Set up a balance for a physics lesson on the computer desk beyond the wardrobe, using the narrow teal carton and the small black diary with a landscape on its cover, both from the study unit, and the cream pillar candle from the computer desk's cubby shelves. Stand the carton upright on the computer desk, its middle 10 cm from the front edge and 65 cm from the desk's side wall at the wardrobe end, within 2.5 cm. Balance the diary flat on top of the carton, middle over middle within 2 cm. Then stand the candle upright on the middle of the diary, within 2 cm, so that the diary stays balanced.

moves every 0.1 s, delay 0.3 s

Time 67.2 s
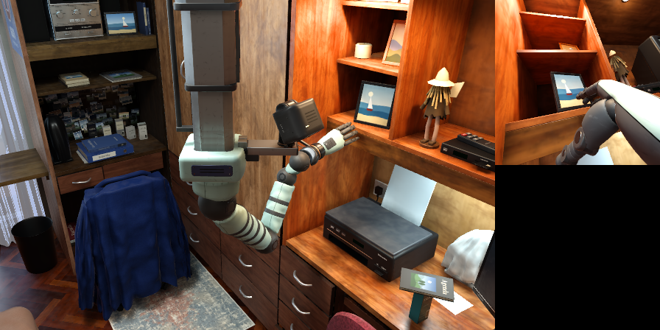C525 R591653634550522584567429479096t515488623i526605625m505606626r484606622l460602603e516733568

hold
hold
hold
hold
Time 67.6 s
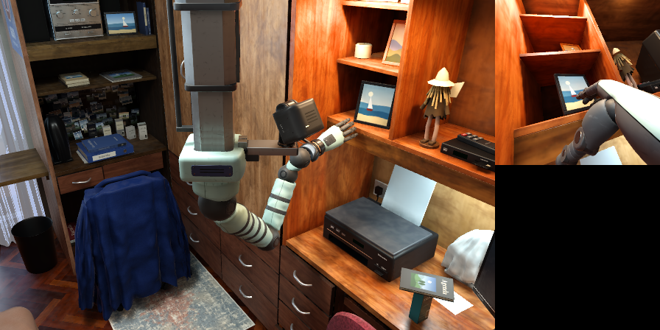C525 R591651636547521586569431479096t515488623i526605625m505606626r484606622l460602603e517732570

hold
R500499500
R500497500
R500493500e499493500
R500489500e499489499
R500486500e499485499
R500483500e499482499
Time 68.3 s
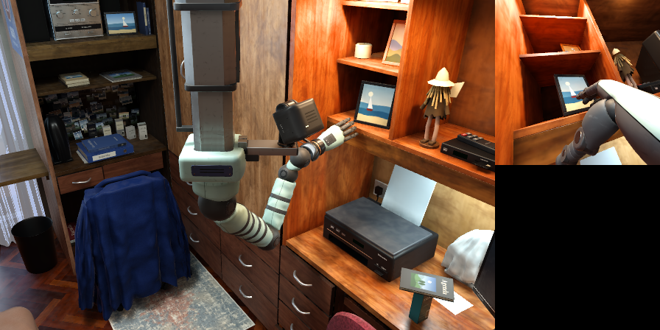C525 R591650636547521586569431479096t515488623i526605625m505606626r484606622l460602603e518731570

R500478500e500479500
R500475500e501477502
R500473500e502476503
R500477500e500478501
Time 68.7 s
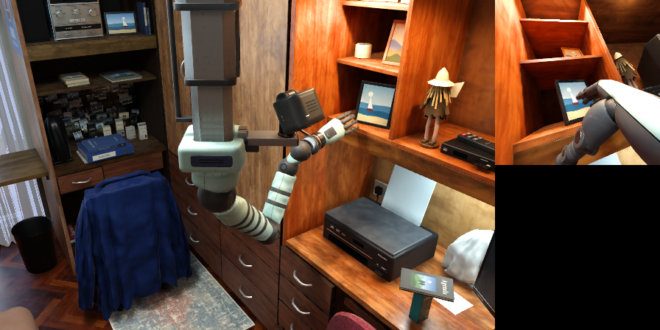C525 R591643636547521586569431479096t515488623i526605625m505606626r484606622l460602603e518725570

R500479500e500479500
R500479500e500480500
R500479500e500480500
R500481500e499481499
